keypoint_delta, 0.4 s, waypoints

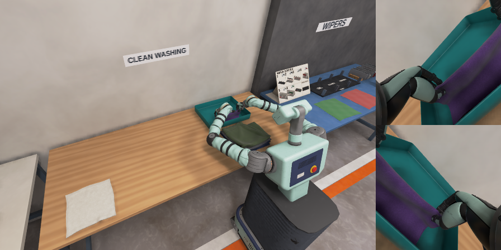R 420 985 1318, -4 100 8, -40 -9 91, 1, tips 12 36 103, 14 50 105, 3 48 104. L 233 985 1233, -3 100 8, 41 9 -91, 0, tips 15 -37 102, 20 -48 105, 3 -46 104. Base. Camera 1064, -1 65 76, 100 2 0

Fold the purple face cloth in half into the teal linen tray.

R487523530503501498506502490t504523488i503482492m501494497 L487523529502501494502502494t502479488i496518491m501507496 B500500500
